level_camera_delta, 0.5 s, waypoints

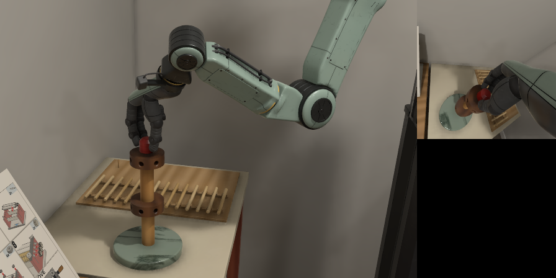R -126 419 1050, 1 100 0, -62 0 79, 30, tips 19 30 149, 31 80 150, 8 80 150, -13 52 68. Camera 712, 1 36 93, 100 -3 0

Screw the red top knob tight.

R501500501500411500510t500495500i500506500m500506500r500497510
